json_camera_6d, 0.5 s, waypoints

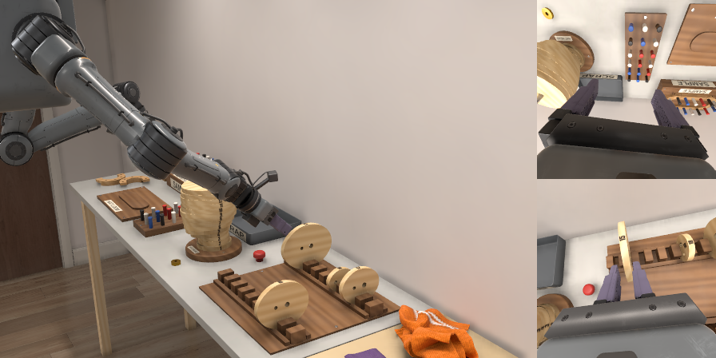R 37 128 1821, 64 54 54, 49 25 -83, 24. L -358 -82 2151, 36 85 39, -33 -27 90, 94. Base. Camera 818, -4 -95 -30
{"right": {"position": [0.037, 0.128, 1.821], "rotation": [0.587, -0.803, 0.107, 0.494, 0.251, -0.832], "gripper": 0.024}, "left": {"position": [-0.358, -0.082, 2.151], "rotation": [-0.870, 0.457, -0.185, -0.334, -0.271, 0.903], "gripper": 0.094}, "base": [0.000, 0.000, 0.000]}

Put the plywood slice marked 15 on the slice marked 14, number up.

{"right": {"position": [0.063, 0.151, 1.843], "rotation": [0.587, -0.802, 0.113, 0.494, 0.244, -0.834], "gripper": 0.024}, "left": {"position": [-0.358, -0.082, 2.151], "rotation": [-0.870, 0.457, -0.185, -0.334, -0.271, 0.903], "gripper": 0.094}, "base": [0.000, 0.000, 0.000]}
